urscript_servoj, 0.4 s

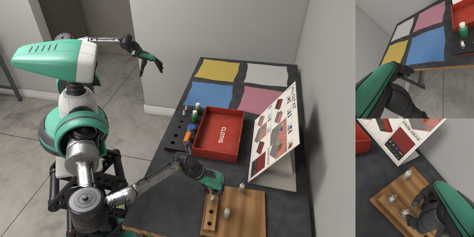R joints 82 97 -80 120 63 -58 49, 458 -424 84, -1 1 -100, 96 -28 -1, 10, tips 15 29 124, 16 64 125, 7 43 74, -10 40 66, -22 39 59. L joints 53 108 -35 130 88 -59 33, 420 357 190, 0 0 -100, -100 1 0, 96, tips 15 12 123, 21 -106 124, 4 -106 125, -13 -107 122, -28 -104 102. Torso joints 235. Base. Camera 174 -1024 975, 21 75 -63, 95 -31 -5
servoj([1.4368, 1.6911, -1.3882, 2.1019, 1.0916, -1.0159, 0.8555]) # right
rq_move(227) # right
set_thumb([0.015, 0.029, 0.124]) # right
set_index([0.016, 0.064, 0.125]) # right
set_middle([0.007, 0.043, 0.074]) # right
set_ring([-0.010, 0.040, 0.066]) # right
set_little([-0.022, 0.039, 0.059]) # right
servoj([0.9209, 1.8804, -0.6033, 2.2639, 1.5390, -1.0281, 0.5781]) # left
rq_move(0) # left
set_thumb([0.015, 0.012, 0.123]) # left
set_index([0.021, -0.106, 0.124]) # left
set_middle([0.004, -0.106, 0.125]) # left
set_ring([-0.013, -0.107, 0.122]) # left
set_little([-0.028, -0.104, 0.102]) # left
set_torso([0.235])
set_base([0.000, 0.000, 0.0000])

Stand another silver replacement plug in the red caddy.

servoj([1.4039, 1.6788, -1.4144, 2.0882, 1.0389, -0.9714, 0.8849]) # right
rq_move(240) # right
set_thumb([0.015, 0.034, 0.123]) # right
set_index([0.016, 0.059, 0.123]) # right
set_middle([0.007, 0.043, 0.073]) # right
set_ring([-0.010, 0.040, 0.065]) # right
set_little([-0.021, 0.039, 0.058]) # right
set_base([0.000, 0.000, 0.0004])
